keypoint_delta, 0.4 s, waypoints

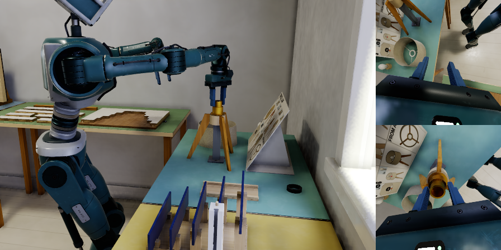R 128 292 1414, 0 100 0, -78 0 -62, 45. L -120 248 1757, 20 84 -50, -92 34 21, 48. Base. Camera 553, 0 27 96, 100 -1 0

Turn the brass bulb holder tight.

R500500501451501524549501474 L500500500 B500500500
